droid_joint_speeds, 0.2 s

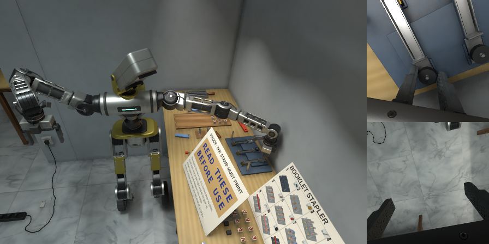R joints 3 124 20 112 130 -96 29, 317 -340 324, 0 0 -100, 0 100 0, 110. L joints 56 77 -54 31 84 -85 5, 301 736 50, 0 0 -100, -80 60 0, 30. Torso joints 365. Base. Camera 1097 106 1009, -77 14 -63, 16 99 4

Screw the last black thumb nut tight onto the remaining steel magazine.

[0.00, 0.00, 0.00, 0.00, 0.00, 0.00, 0.00, 0.00, 0.03, 0.01, 0.01, 0.02, -0.02, -0.03, 0.01, 0.73, 0.000, 0.000, 0.000, 0.00]
